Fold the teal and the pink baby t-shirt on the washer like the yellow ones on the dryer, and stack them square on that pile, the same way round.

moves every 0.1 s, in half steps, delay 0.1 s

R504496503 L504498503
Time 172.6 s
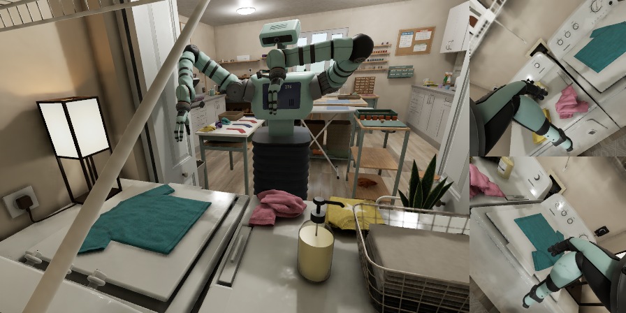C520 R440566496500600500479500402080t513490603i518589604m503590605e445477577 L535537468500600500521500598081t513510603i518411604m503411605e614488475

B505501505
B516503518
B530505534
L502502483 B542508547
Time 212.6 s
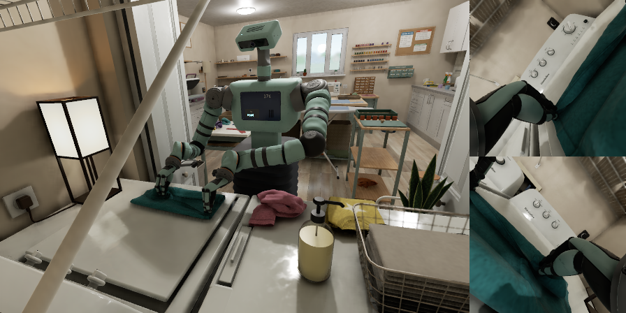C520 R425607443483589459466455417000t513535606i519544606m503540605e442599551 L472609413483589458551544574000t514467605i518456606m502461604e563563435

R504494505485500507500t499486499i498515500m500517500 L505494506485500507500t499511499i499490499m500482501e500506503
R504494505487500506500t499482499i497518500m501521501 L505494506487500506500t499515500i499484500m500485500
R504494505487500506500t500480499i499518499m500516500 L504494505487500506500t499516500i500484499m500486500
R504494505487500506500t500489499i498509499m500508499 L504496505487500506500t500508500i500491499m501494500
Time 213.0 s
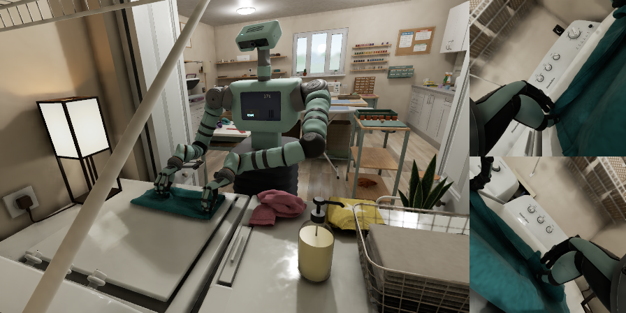C520 R425607443479584449468445423022t513523605i519557606m503558606e445600555 L472609414479583449549554568019t513476604i518445606m503445605e563565435

R504494505491500505500 L504496505491500505500i500498500
R504494505494500502500t500499500i499500500m501500500 L505496503494500502500
Rm500499500 L505496503
R504494502498500501500 L504496505
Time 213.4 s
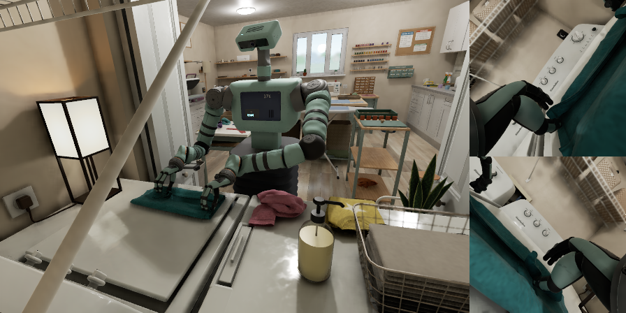C520 R425606444477580444470440426034t513516604i517563605m504563605e448601557 L472608415477579444547560565029t513482604i518440606m504440605e564567436

R504494505 L504494505
R504494505 L504494505498500501500
R504494505 L504494505
R505492506 L505494506
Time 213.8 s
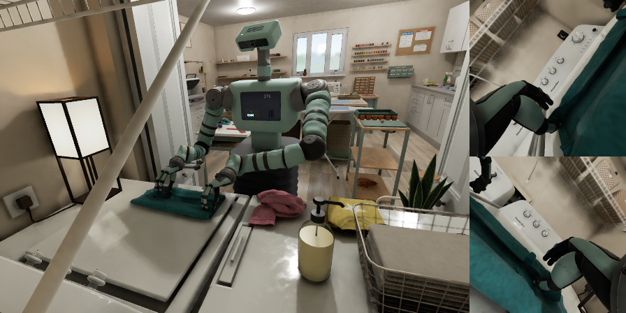C520 R426605444477579444470439426034t513516604i517563605m503562605e448601558 L472608415476579443547560564029t513482604i518440606m504440605e564567437

R505492506502500499500 L505494506503500500500
R505490506507500497500 L506490508509500495500
R503484507513500494500 L505486509515500493500
R505482509518500493500 L506482511516500495500e500484490
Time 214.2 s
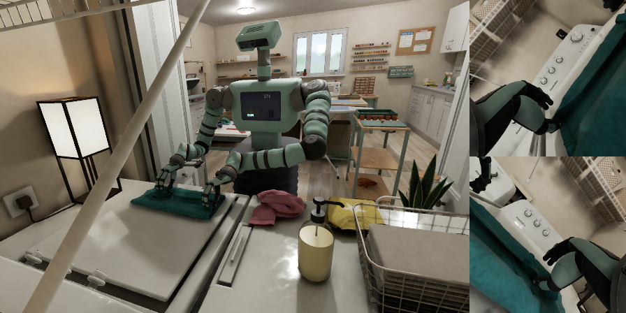C520 R426604446478582447469443424034t513516604i517563605m503562605e447601558 L473606417478582447548556567029t513482604i518440606m504440605e565567436

R506478511518500493500 L507480512518500493500
R507476512518500493500 L507476512517500492500
R508474514518500493500 L508472514517500492500
R508472514517500492500 L508470517518500493500
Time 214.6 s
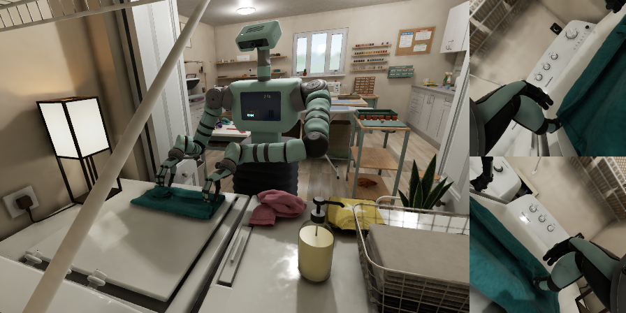C520 R427600448483589459466455417034t513516604i517563605m503562605e443599555 L474603420483589458551544574029t513482604i518440606m504440605e565564434

R508474514515500493500 L508472517516500495500
R507482509510500497500 L506482511509500495500
L504490505
R501496502
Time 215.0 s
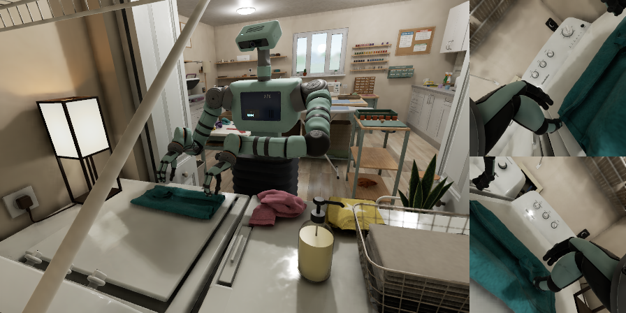C520 R428596451486593467465464414034t513516604i517563605m503562605e440598551 L475599423486593467553535577029t513482604i518440606m504440605e566562433

hold
hold
hold
R495496484506500498500t500505500i500494500m500495500 L498498491506496498500t500495500i500506499m500505500
R487496467512500496500t500511500i500489500m500489500 L493500482513494497500t500489500m500511500
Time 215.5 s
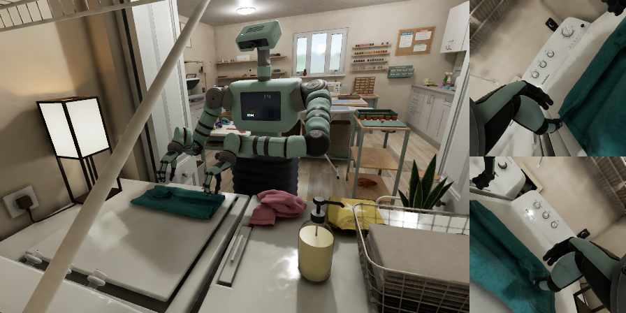C520 R428596451486593467465464414034t513516604i517563605m503562605e440598551 L475598422486593467553535577029t513482604i518440606m504440605e566562433

R483498460513500494500t500511500i500488500m500489500 L493500478513494497500i500506500
R483498463513500494500t500509500i500494500m500495500 L493500478513494497500t500497500i500504500m500505500
R485498466513500494500t500503500i500496500m500496500 L492500481515494496500t500497500i500504500m500502500e488484497
R486498470513500494500t500499500m500499500 L495500484515494496500t500499500i500501500
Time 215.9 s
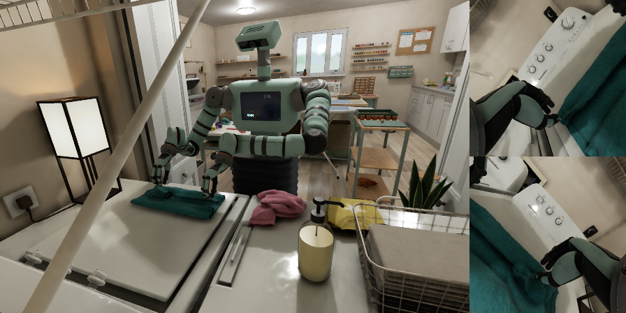C520 R425597443490597476464474410012t513527604i518551606m503552605e436595540 L473599418490596475550526583011t513472604i518447605m504450605e563561433

R488498472512500496500t500504498i500494498m500497499 L496502485515494496500t501492498i500504499m500503499
R488500472512500496500t500502500i500499500m500499500 L495502484513496497500t500499500i500501500m499500500
R486506473512500496500t500505499i500497499m500498500 L493504482513498497500t500493498i500505499m500502499
R486510473512500496500t501511497i500493498m500497499 L496508483512498496500t499502501i500500501m500499501
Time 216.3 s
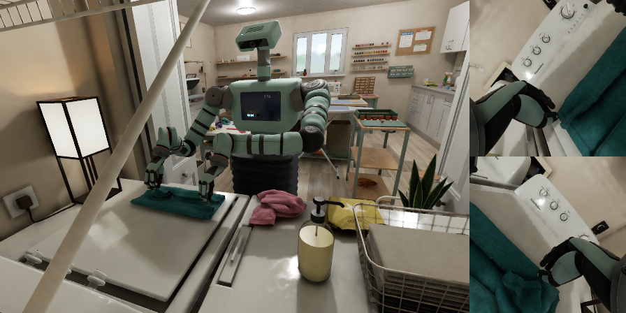C520 R421598436494599486463485408006t513529604i518547605m503549605e433591530 L472600414494599486547515587005t513468604i518450605m504452605e560558433

R487514474512500496500t500499500i500501500m500500501 L498512484512500496500t500498500i500502500m500501500
R490516478512500496500t499496501i500504501m500501500 L496514485512500496500t500504501i500499500m500499500
R495516484509500495500 L497514490510500497500m500499500
R498516491507500497500t500498501m500501500 L501512494509500498500
